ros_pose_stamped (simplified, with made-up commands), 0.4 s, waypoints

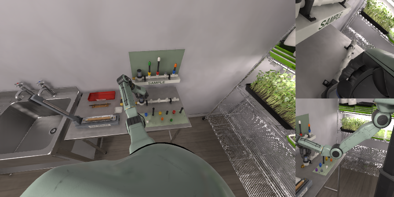R 609 337 108, 0 0 -100, 51 -86 0, 38, tips 21 27 149, 31 84 150, 8 85 150, -14 52 67. Base. Head 25 51. Camera 99 32 818, 57 27 -78, 42 -91 0
pose: {position: {x: 0.6094, y: 0.3368, z: 0.1081}, orientation: {x: 0.964, y: 0.265, z: 0.001, w: 0.002}}
gripper: {position: 0.0380}
thumb: {thumb_x: 0.0206, thumb_y: 0.0275, thumb_z: 0.1487}
index: {index_x: 0.0310, index_y: 0.0845, index_z: 0.1503}
middle: {middle_x: 0.0081, middle_y: 0.0847, middle_z: 0.1496}
ring: {ring_x: -0.0137, ring_y: 0.0515, ring_z: 0.0670}
base: {forward: 0.0000, left: 0.0000, turn_left: 0.000}
head: {pan: 0.435, tilt: 0.890}

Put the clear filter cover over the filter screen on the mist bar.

pose: {position: {x: 0.6088, y: 0.3373, z: 0.1076}, orientation: {x: 0.923, y: 0.386, z: 0.001, w: 0.000}}
gripper: {position: 0.0472}
thumb: {thumb_x: 0.0206, thumb_y: 0.0221, thumb_z: 0.1487}
index: {index_x: 0.0305, index_y: 0.0909, index_z: 0.1503}
middle: {middle_x: 0.0081, middle_y: 0.0913, middle_z: 0.1496}
ring: {ring_x: -0.0137, ring_y: 0.0505, ring_z: 0.0694}
base: {forward: -0.0001, left: 0.0000, turn_left: 0.000}
head: {pan: 0.433, tilt: 0.890}
